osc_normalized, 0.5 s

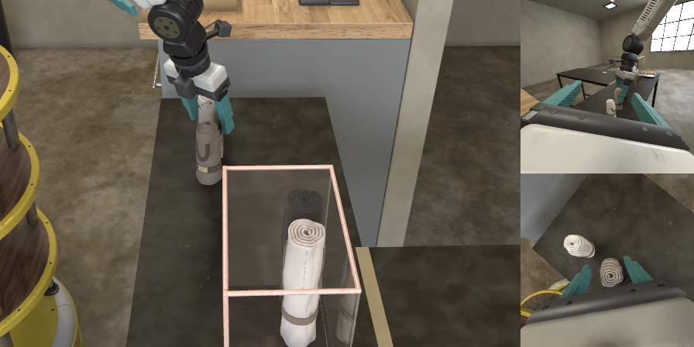R 663 -18 81, 19 25 -95, 79 -61 0, 72. L 547 220 238, 59 -81 -7, -78 -55 -29, 110. Camera 694 -1105 770, 5 80 -60, 100 -5 2

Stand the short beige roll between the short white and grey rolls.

[-0.001, 0.000, 0.087, -0.005, 0.005, 0.001, -0.45, 0.000, 0.000, 0.000, 0.000, 0.000, 0.000, -1.00]
